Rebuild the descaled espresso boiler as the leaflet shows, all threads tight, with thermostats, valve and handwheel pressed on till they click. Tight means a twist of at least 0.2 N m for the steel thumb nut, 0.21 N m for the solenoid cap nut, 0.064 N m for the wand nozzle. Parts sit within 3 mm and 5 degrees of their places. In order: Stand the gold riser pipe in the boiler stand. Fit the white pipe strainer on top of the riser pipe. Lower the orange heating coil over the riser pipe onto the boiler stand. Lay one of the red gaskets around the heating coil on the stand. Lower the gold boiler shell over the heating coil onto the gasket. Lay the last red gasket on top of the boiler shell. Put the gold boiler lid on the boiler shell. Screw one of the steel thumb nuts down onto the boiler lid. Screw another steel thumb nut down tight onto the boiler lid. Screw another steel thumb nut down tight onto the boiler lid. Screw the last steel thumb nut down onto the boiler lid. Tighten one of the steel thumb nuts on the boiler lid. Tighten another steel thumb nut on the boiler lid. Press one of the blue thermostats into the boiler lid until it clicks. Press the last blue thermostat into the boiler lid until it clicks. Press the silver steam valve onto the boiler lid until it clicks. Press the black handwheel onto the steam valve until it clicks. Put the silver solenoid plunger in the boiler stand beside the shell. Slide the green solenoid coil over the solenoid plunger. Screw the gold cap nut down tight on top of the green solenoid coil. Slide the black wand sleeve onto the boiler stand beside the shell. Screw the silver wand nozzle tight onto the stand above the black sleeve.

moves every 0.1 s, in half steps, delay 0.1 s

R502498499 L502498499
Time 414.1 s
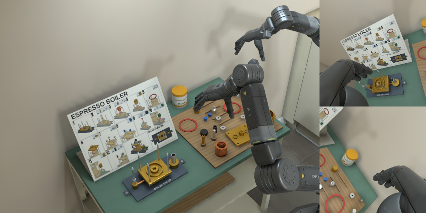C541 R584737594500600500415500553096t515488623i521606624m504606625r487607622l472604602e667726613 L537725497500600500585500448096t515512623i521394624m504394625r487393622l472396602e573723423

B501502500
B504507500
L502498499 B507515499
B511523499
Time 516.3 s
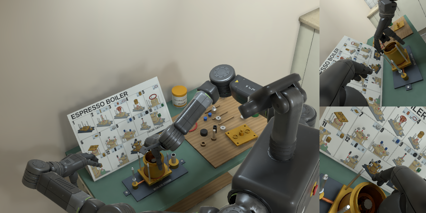C541 R479788501494600498450498587096t515493624i523604625m506601626r490541564l478540557e549723535 L422767464519596521439528426096t515512623i521394624m504394625r487393622l472396602e460733397

R503456499i500498501r500500502l500500502e501472503
R502464501i500498501r500499501l500500502
R503480499r500499501
R502490501
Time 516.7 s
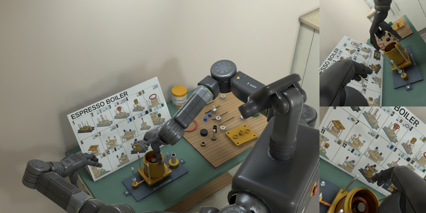C541 R479781501494600498450498587095t515493624i523602625m506601626r490541566l478539559e550718536 L423767464519596521439528426096t515512623i521394624m504394625r487393622l472396602e460733397

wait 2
R503498499
hold
Rt500499500i499500500m500494499
Rt500498499i496502499m499470493
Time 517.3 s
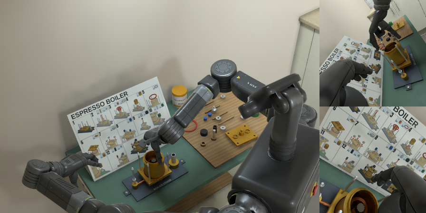C541 R479780501494600498450498587094t515493624i523602626m506601626r490540566l478539560e550718536 L422767464519596521439528426096t515512623i521394624m504394625r487393622l472396602e460733397

Rt501496499i494503498m499449472
Rt501496499i494504498m500453457
Rm499474461
Rm501492477
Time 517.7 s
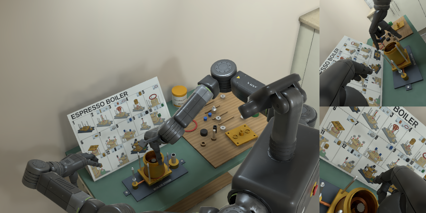C541 R479780501494600498450498587071t515489623i517601625m505547591r490540566l478539560e550718536 L422767464519596521439528426096t515512623i521394624m504394625r487393622l472396602e460733397

Rm501499494
Ri499503499m501500496
R502496501t500503501i499497501m500500497
R505482503t499508502i499491501
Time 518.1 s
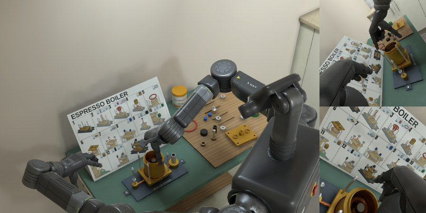C541 R479780501494600498450498587071t515488623i515604624m506544576r490540566l478539560e550718536 L422767464519596521439528426096t515512623i521394624m504394625r487393622l472396602e460733397

R511470513t500511501i500488501
R526480535t500512501i500489497
R543500561501500498500t500509498i500491491
R554522579t500509493i501489484e574502544
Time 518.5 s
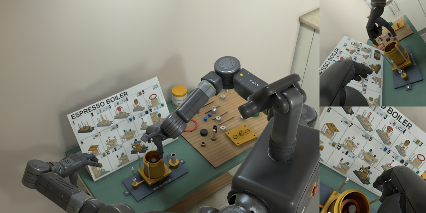C541 R483777506494600498450498587051t515501625i515589624m506544574r490540566l478539560e553716538 L422767464519596521439528426096t515512623i521394624m504394625r487393622l472396602e460733397

R558530584501500498500t500511486i501490485e578506540
R558534584t500511484i501490491e582508538
R560536585499502497500t501510488i501490497
R558534584500502496500t501512494i501489499
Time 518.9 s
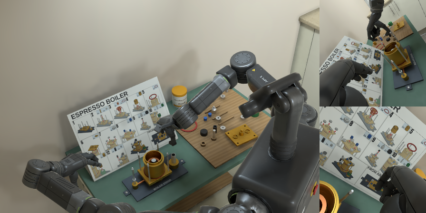C541 R494784523495600499450499587030t516515610i516575608m506544574r490540566l478539560e569717547 L423767464519596521439528426096t515512623i521394624m504394625r487393622l472396602e460733397

R557532585t501510498i501495500
R558534584t501510500i501495500e581506516
R558536584501500498500t501507500e576504511
R558534584t500499500i500498499e572504507
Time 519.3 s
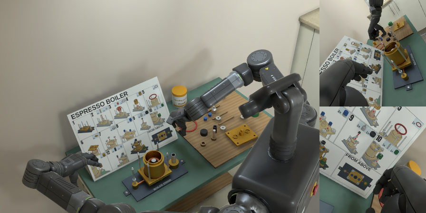C541 R506791540497600499451500587013t517527607i518566608m506544574r490540566l478539560e587720551 L423767464519596521439528426096t515512623i521394624m504394625r487393622l472396602e460733397

R558534584502502497500t500504497i501489495m500500498r500500498l501500498
R556534583t500499500i500499500m501500500r499500500l501500500
R552538578t501502500m500500501r500500501
R541554558501500498500t501508498i501495499m500500499r500500499l500500499
